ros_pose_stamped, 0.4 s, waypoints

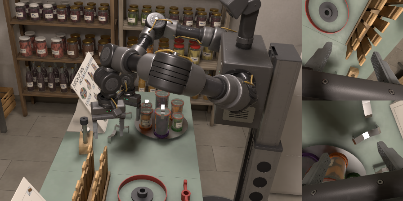R 527 -41 103, -1 0 -100, 97 -23 -1, 92. L 500 390 301, 0 0 -100, 92 39 0, 77. Base. Camera 223 1322 993, 12 -86 -50, -99 -16 4
right_pose: {position: {x: 0.5267, y: -0.0414, z: 0.1028}, orientation: {x: -0.784, y: -0.621, z: 0.005, w: 0.004}}
right_gripper: {position: 0.0924}
left_pose: {position: {x: 0.5004, y: 0.3901, z: 0.3008}, orientation: {x: -0.554, y: -0.832, z: -0.002, w: 0.001}}
left_gripper: {position: 0.0767}
base: {forward: 0.0000, left: 0.0000, turn_left: 0.000}

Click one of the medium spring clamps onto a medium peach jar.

right_pose: {position: {x: 0.5609, y: -0.0403, z: 0.0673}, orientation: {x: -0.700, y: -0.714, z: 0.000, w: 0.001}}
left_pose: {position: {x: 0.5003, y: 0.3901, z: 0.3007}, orientation: {x: -0.554, y: -0.832, z: -0.002, w: 0.001}}
base: {forward: 0.0002, left: 0.0000, turn_left: 0.000}
